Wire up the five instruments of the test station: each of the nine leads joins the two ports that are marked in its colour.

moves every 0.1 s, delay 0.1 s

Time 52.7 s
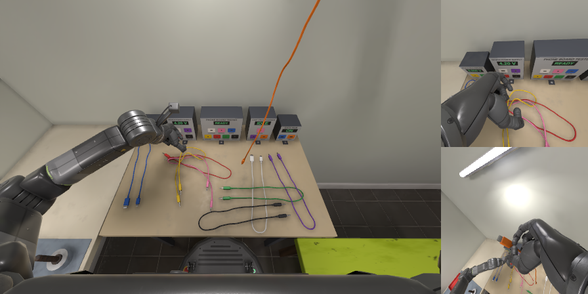C552 R532480323417554488486500599000t517538607i521552609m507545562r490543556l478542551e613520282 L465617344549587500537479409026t516482607i516425608m506456574r490460566l479461560e386589277 E500550

hold
hold
hold
hold
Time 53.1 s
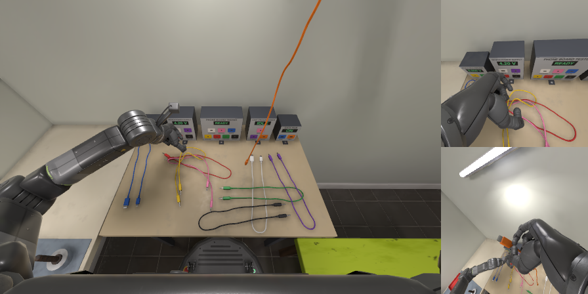C552 R532480323417554488486500599000t517538607i521552609m507545562r490543556l478542551e613520282 L465617344549587500537479409026t516482607i516425608m506456574r490460566l479461560e386589277 E500550

hold
hold
hold
hold
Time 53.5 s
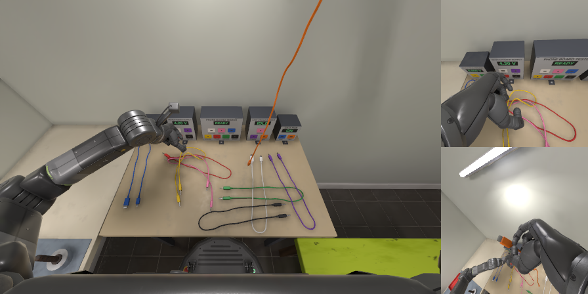C552 R532480323417554488486500599000t517538607i521552609m507545562r490543556l478542551e613520282 L465617344549587500537479409026t516482607i516425608m506456574r490460566l479461560e386589277 E500550

hold
hold
hold
hold
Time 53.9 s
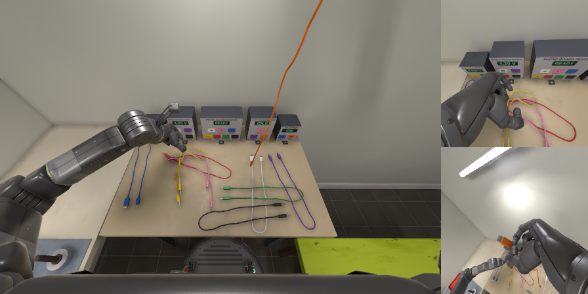C552 R532480323417554488486500599000t517538607i521552609m507545562r490543556l478542551e613520282 L465617344549587500537479409026t516482607i516425608m506456574r490460566l479461560e386589277 E500550

hold
hold
hold
hold
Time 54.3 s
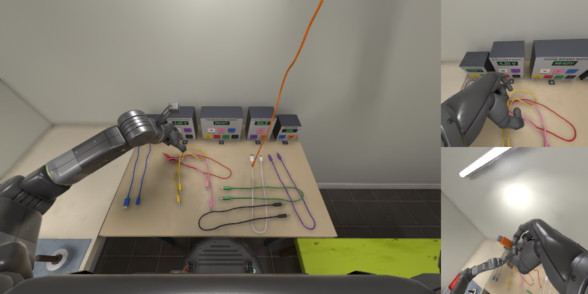C552 R532480323417554488486500599000t517538607i521552609m507545562r490543556l478542551e613520282 L465617344549587500537479409026t516482607i516425608m506456574r490460566l479461560e386589277 E500550

hold
hold
hold
hold
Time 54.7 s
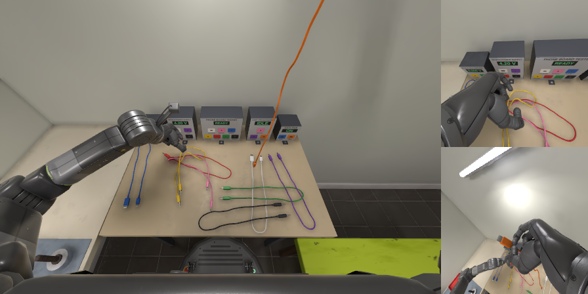C552 R532480323417554488486500599000t517538607i521552609m507545562r490543556l478542551e613520282 L465617344549587500537479409026t516482607i516425608m506456574r490460566l479461560e386589277 E500550

hold
hold
hold
hold
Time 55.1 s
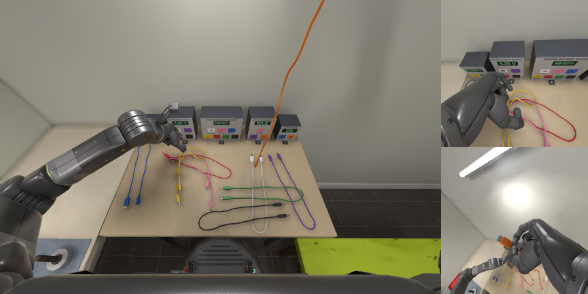C552 R532480323417554488486500599000t517538607i521552609m507545562r490543556l478542551e613520282 L465617344549587500537479409026t516482607i516425608m506456574r490460566l479461560e386589277 E500550

hold
hold
hold
hold
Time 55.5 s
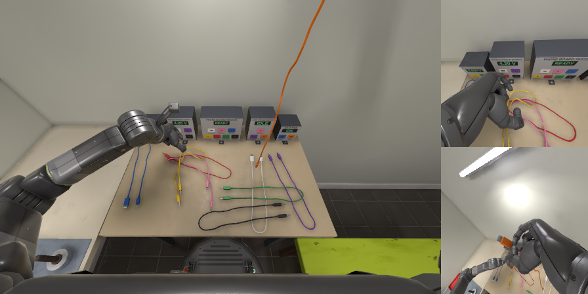C552 R532480323417554488486500599000t517538607i521552609m507545562r490543556l478542551e613520282 L465617344549587500537479409026t516482607i516425608m506456574r490460566l479461560e386589277 E500550

hold
hold
R502505497 L505500501500502498500t501497500i500503500
R505513495500499499500 L511500503499503496500t502491500i501509500
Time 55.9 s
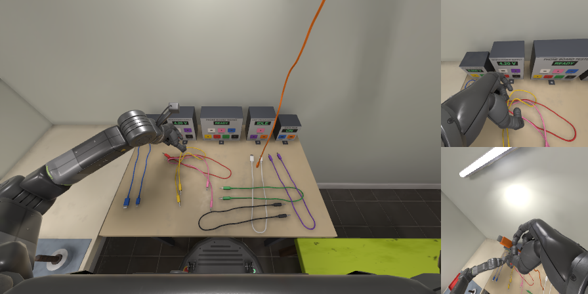C552 R532480323417554488486500599000t517538607i521552609m507545562r490543556l478542551e613520282 L465617344549587500537479409026t516482607i516425608m506456574r490460566l479461560e386589277 E500550

R511524493500498498500 L522501506498506492500t501489499i501512500
R516533491500497498500 L530502509496508489500i501510500
R523538489500496498500 L532502511496508489500t501495500
R529537488499496498500t501508496i500492495 L530501510496507490500t500496500
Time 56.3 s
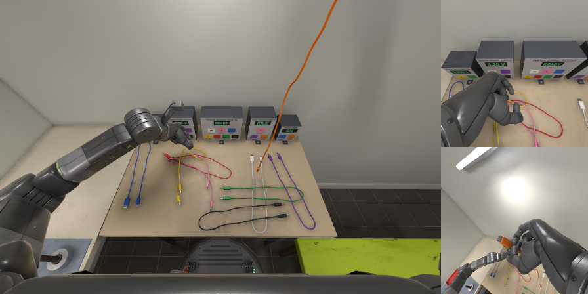C552 R536490321418556486484500599000t517538607i521552609m507545562r490543556l478542551e619528279 L473618346558581493527473408010t517472606i518436608m506456574r490460566l479461560e390591280 E500550

R534530487499496497500t501510495i500491494e522522472 L522501506497505493500t500501499i501506498m500500499r500500499l500500499
R537525486498495496500t502511494i501490493 L513500503498503496500t500503500i500501500m500500501r500499500l501500500
R538524484497495496500t502512493i501488492 L505499501t500498500m500500501r500500501
R537525483496494495500t502511494i501489493 L500499500500500499500t501492497i501506497m500500499r500500499l500500499
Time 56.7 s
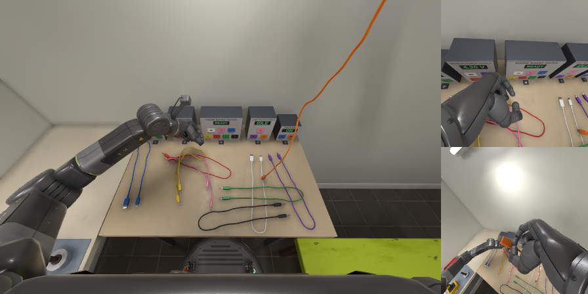C552 R552505315422559479477504597000t517538607i519552608m507545562r490543556l478542551e629540265 L483618349565574484516466407007t517471606i518440607m506457574r490460566l479461559e396593285 E500550

R534528483496494494500t502512493i502488492 Lt500499500i500499500m499500500r500501500l500500501
R531529483495493493500t503514492i503487491 Lt500500501m499500500r500500501l500500501
R530531483495493492500t502513493i502488492 Lm500500501r500500501
R529533482495493492500t502514492i502487491
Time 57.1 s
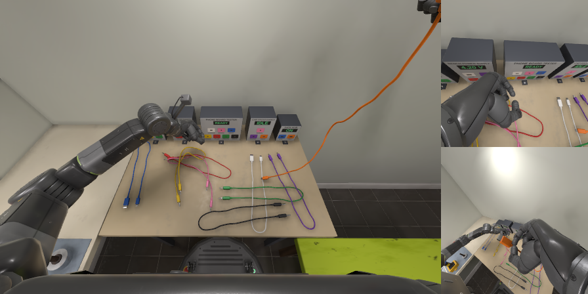C552 R567517308429563469469512594000t517538607i519552609m507545562r490543556l478542551e634545254 L483618349565574484516466407004t518467606i518439607m506457574r490460566l479461560e395593285 E500550

R527534482495492492500t502515491i503486490 Ll500500499
R525534483495492492500t502514492i503487491
R524536485496494492500t502515491i503485490
R522539487497496491500
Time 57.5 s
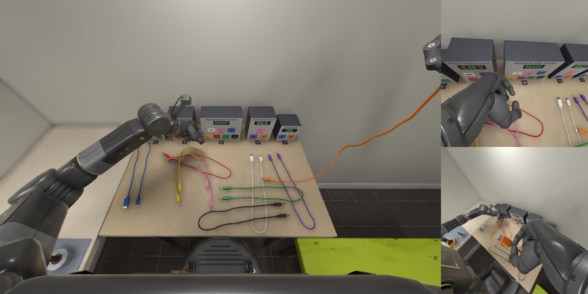C552 R579533300440568457461522589000t517538607i519552609m507545562r490543556l478542551e636548243 L483618349565574484516466407004t517467606i518439607m506457574r490460566l478461559e395593285 E500550

R519541492498499491500i503485489
R516543496498502492500t503514492i503487490
R513545501500506492500t502513492i502488491
R509546506501509493500t502511493i502489492
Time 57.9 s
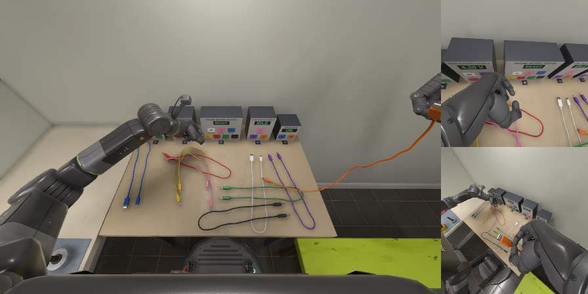C552 R588551297448573455464529589000t517538607i519552609m507545562r490543556l478542551e637548231 L483618349565574484516466407004t517467606i518439607m506457574r490460566l478461559e395593285 E500550

R505546511502512493500t502513492i502488491e499500478
R501544515502514494500t502514492i502487490
R498542519503516494500t502515491i502485489
R495542522504518494500
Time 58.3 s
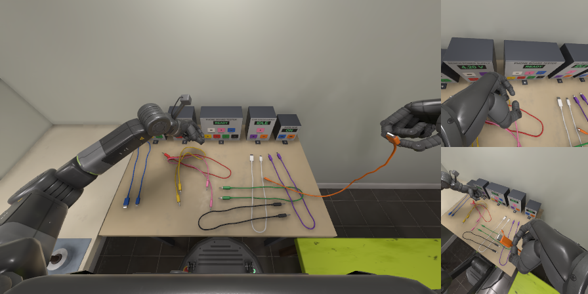C552 R590568302448578464480530593000t517538607i520552609m507545562r490543556l478542551e636548224 L483618349565574484516466407004t517467606i518439607m506457574r490460566l478461559e395593285 E500550

R494541523504519494500
R493541523503520493500
R493541523503522493500
R492541524503523492500
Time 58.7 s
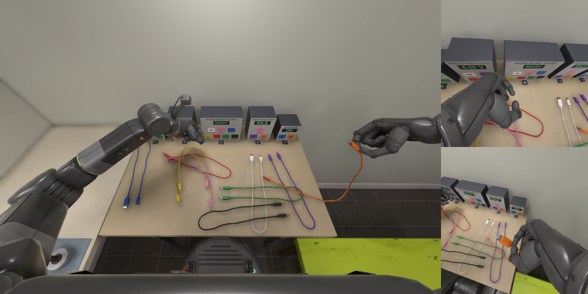C552 R589586311448584481508527596000t517538607i520552609m507545562r490543556l478542551e636547223 L483618349565574484516466407004t517467606i518439607m506457574r490460566l478461559e395593285 E500550

R492540524502525491500
R492539524501527491500
R492535523501528491500
R492532522500529490500
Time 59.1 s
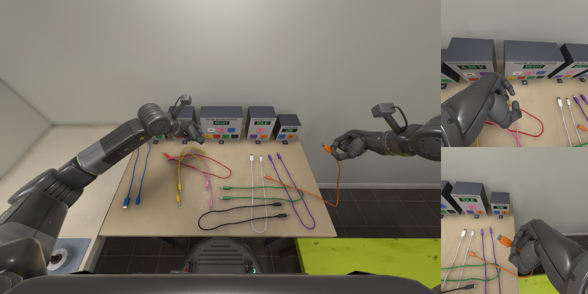C552 R586606323457590502548521585000t517538607i520552609m507545562r490543556l478542551e637551236 L483618349565574484516466407004t517467606i518439607m506457574r490460566l478461559e395593285 E500550

R493527521499529490500
R494522520498529490500e488523556
R494520518496529491500
R494519518495529491500
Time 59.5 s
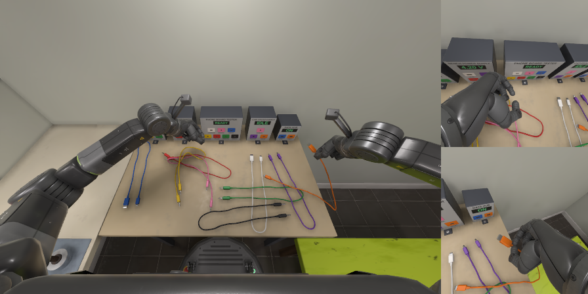C552 R584618332473595514580514558000t517538607i520552609m507545562r490543556l478542551e632561258 L483618349565574484516466407004t517467606i518439607m506457574r490460566l478461559e395593285 E500550

R494520517494529491500
R494520517494529492500
R495517515494526494500
R496515512494522495500t502514492i502487491e474510533
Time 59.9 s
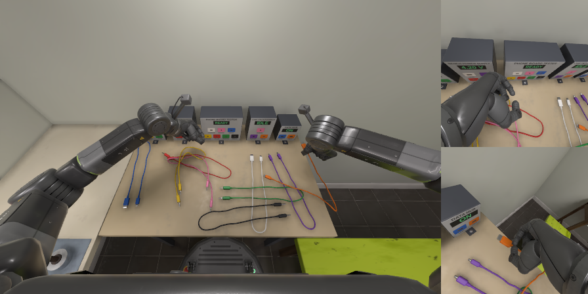C552 R583627339490599514598507520000t517538607i520552609m507545562r490543556l478542551e620570278 L483618349565574484516466407004t517467606i518439607m506457574r490460566l478461559e396593284 E500550

R497510508495516497500t501509495i501491494e480503524
R498505505497510498500t501508496i501492495e488499515
R499502501e494500507
Re498498503
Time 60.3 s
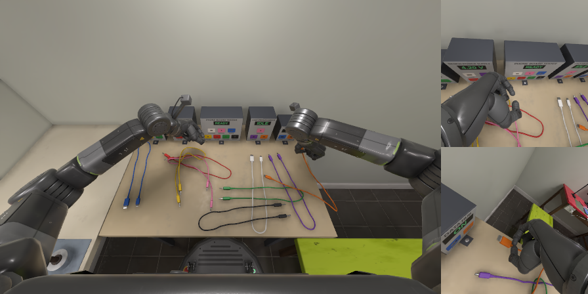C552 R582631342496600509600504499000t517538607i520552609m507545562r490543556l478542551e615571285 L483619349565574484516466407004t517467606i518439607m506457574r490460566l478461559e396593284 E500550

hold
hold
R499505504498501499500
R499511510495502499500e488497514
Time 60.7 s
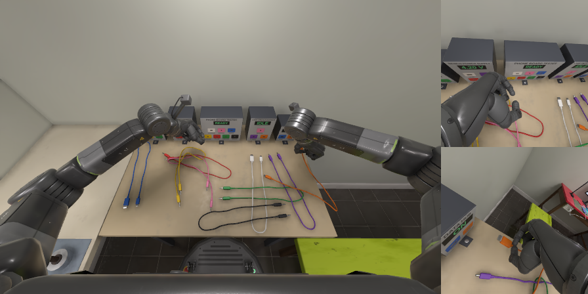C552 R582631342496600509600504499000t516538607i520552609m507545562r490543556l478542551e614571286 L483618349565574484516466407004t517467606i518439607m506457574r490460566l478461559e396593284 E500550

R499517516493502498500
R499517519493503498500t502509495i501492494
R499513516495502498500t502508496i501492495
R500505511t502509495i501491494
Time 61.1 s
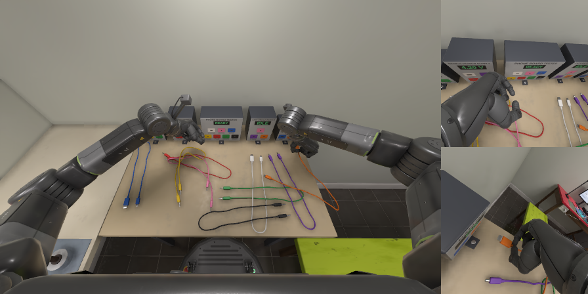C552 R582638348499600500600501496000t517538607i520552609m507545562r490543556l478542551e608571292 L483619349565574484516466407004t517467606i518439607m506457574r490460566l478461559e396593284 E500550

R500500505t502508496i501492495
R500499501
hold
Rt501508495
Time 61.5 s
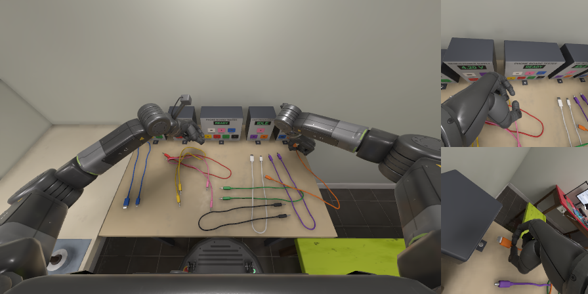C552 R582640351500600498600500495000t517538607i523551609m507545562r490543556l478542551e605572294 L483618349565574484516466407004t517467606i518439607m506457574r490460566l478461559e396593284 E500550

hold
hold
L500499499
R500499499500502500500
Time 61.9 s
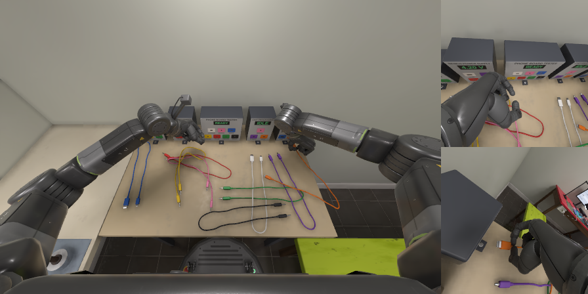C552 R582640351500600499600500495000t517537607i524551608m507545562r490543556l478542551e605572294 L483618349565574484516466407004t517467606i518439607m506457574r490460566l478461559e396593284 E500550

R499499499499503500500
R499499499498505500500
R499499499498507500500
R499499499498507500500
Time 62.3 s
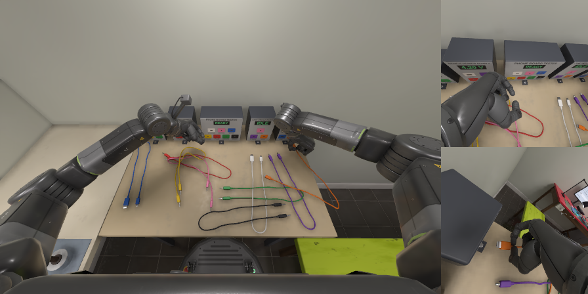C552 R582640351500600497600500491000t516537607i524551608m507545562r490543556l478542551e604572295 L483618349565574484516466407004t517467606i518439607m506457574r490460566l478461559e396593284 E500550

R499499499498507500500e494497505
R500499499498507500500
R500498499498507500500e494495506
R500499499498507500500
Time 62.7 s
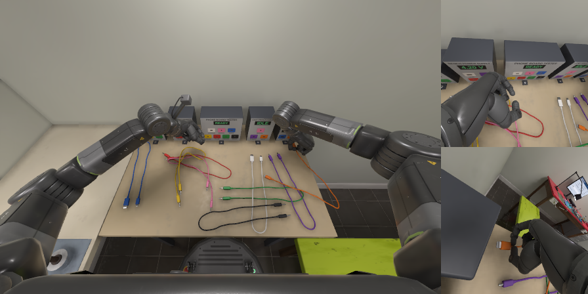C552 R582640351499600494598500480000t516537607i524550608m507545562r490543556l478542551e601572297 L483618349565574484516466407004t517467606i518439607m506457574r490460566l478461559e396593284 E500550

R499499499498508500500e493495506
R499499498498507501500
R500498499498506501500e495496504
R500499499499505500500
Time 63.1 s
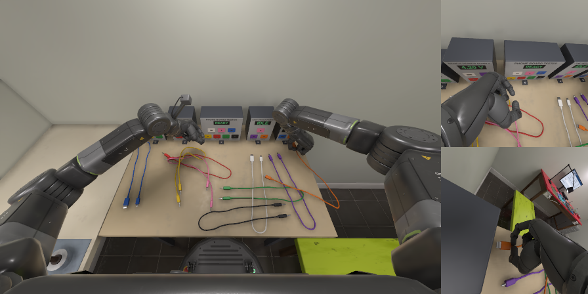C552 R582640350498600491595499470000t516537607i524550608m507545562r490543556l478542551e599570299 L483618349565574484516466407004t517467606i518439607m506457574r490460566l478461559e396593284 E500550

R500499499499503500500e496494504
hold
R500498500
hold
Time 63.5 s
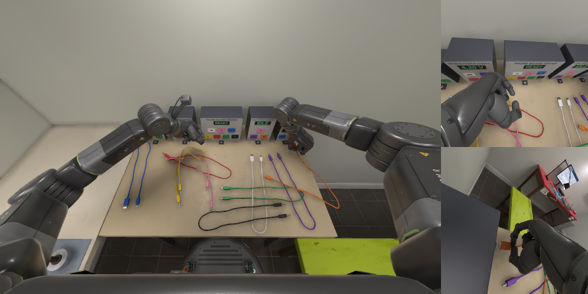C552 R582640350497599489594499466000t516537607i524550608m507545562r490543556l478542551e597568300 L483619349565574484516466407004t517467606i518439607m506457574r490460566l478461559e396593284 E500550

hold
R500499499501503500500
R501499498502505500500e500497501
R501499498502504500500
R501498499501503499500e499494502
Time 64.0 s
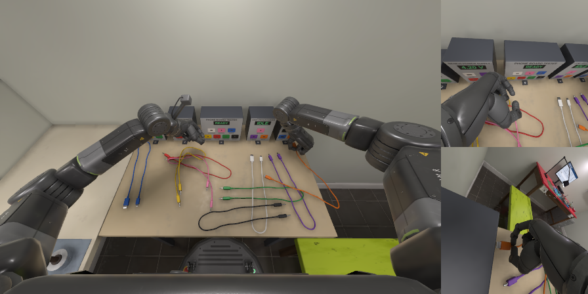C552 R582640350497600491592500461000t516537607i524550608m507545562r490543556l478542551e598568300 L483619349565574484516466407004t517467606i518439607m506457574r490460566l478461559e396593284 E500550

hold
R500499500500501500500
hold
hold
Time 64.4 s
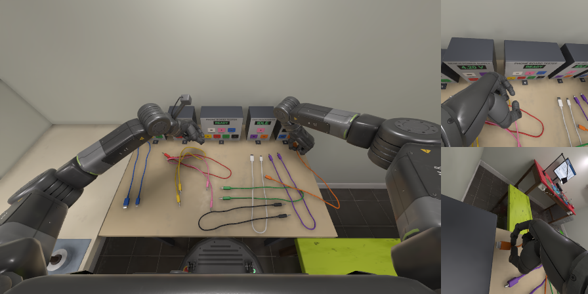C553 R582640350497600492591499459000t516537607i524550608m507545562r490543556l478542551e597566301 L483618349565574484516466407004t517467606i518439607m506457574r490460566l478461559e396593284 E500550

R500499503
R500500508
R499501513
R500501515
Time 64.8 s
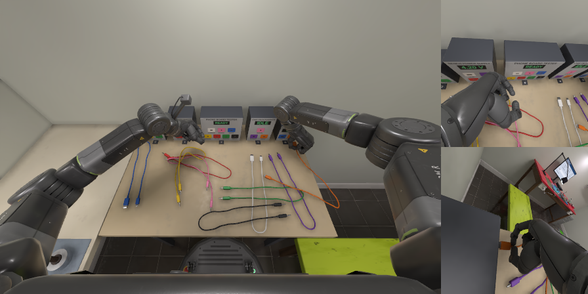C552 R582640353497600491591500459000t516537607i524550608m507545562r490543556l478542551e594567303 L483618349565574484516466407004t517467606i518439607m506457574r490460566l478461559e396593284 E500550

R500501512
R500500507
R500499504
R500498504
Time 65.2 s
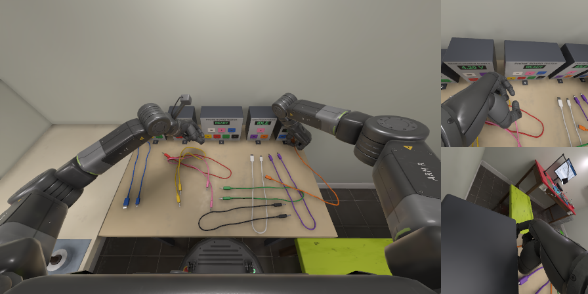C553 R582641357497600491591499459000t516537607i524550608m507545562r490543556l478542551e590567304 L483618349565574484516466407004t517467606i518439607m506457574r490460566l478461559e396593284 E500550

R500498504
R499498504
R499497505t503510494i497493495
R499496505t503511494i497492495
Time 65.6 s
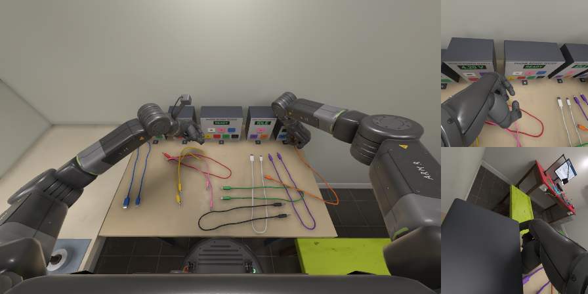C552 R582641359497600491591499459000t515538607i524550608m507545562r490543556l478542551e588568305 L483618349565574484516466407004t517467606i518439607m506457574r490460566l478461559e396593284 E500550

R499496504t504512493i498490493
Rt505514492i500488491
Rt506515491i501486490
Ri502485489
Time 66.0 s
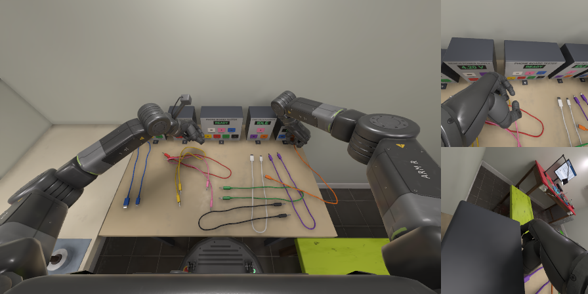C552 R582640360497600491591499459000t513539607i520552609m507545562r490543556l478542551e588568306 L483618349565574484516466407004t517467606i518439607m506457574r490460566l478461559e396593285 E500550

R500497502501499500500
R499497504503494499500
R499496506505489499500
R500496508506486500500
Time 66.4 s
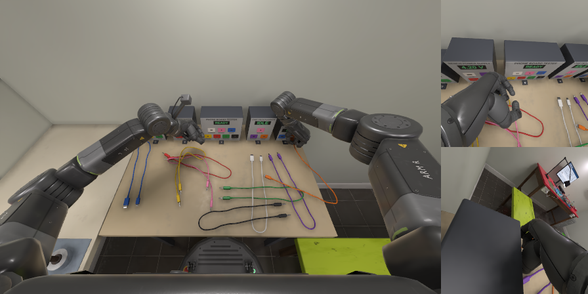C552 R582640361498600494594499467000t512539607i519552609m507545562r490543556l478542551e590567305 L483618349565574484516466407004t517467606i518439607m506457574r490460566l478461559e396593285 E500550

R501496510507485500500
R501497511507485500500
R499497511506486500500
R499498509505491500500
